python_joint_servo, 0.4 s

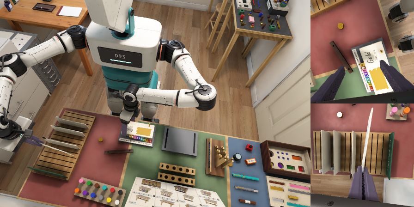R joints 90 43 -83 70 -86 101 -53, 538 -301 194, -11 6 -99, 98 -15 -11, 2. L joints 101 30 -107 128 -99 72 -3, 351 68 130, 16 -9 -98, -96 20 -18, 93. Torso joints 386. Base. Camera 743 226 1032, -53 -4 -85, -16 99 5
right.servo_j([1.574, 0.744, -1.440, 1.225, -1.509, 1.762, -0.922])
right.gripper.move(0.002)
left.servo_j([1.766, 0.529, -1.861, 2.240, -1.735, 1.252, -0.044])
left.gripper.move(0.093)
torso.move(0.386)
base.move(0.000, 0.000, 0.000)

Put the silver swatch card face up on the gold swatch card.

right.servo_j([1.492, 0.679, -1.380, 1.185, -1.238, 1.861, -0.547])
right.gripper.move(0.000)
left.servo_j([1.781, 0.465, -1.827, 2.230, -1.935, 1.144, -0.192])
torso.move(0.385)
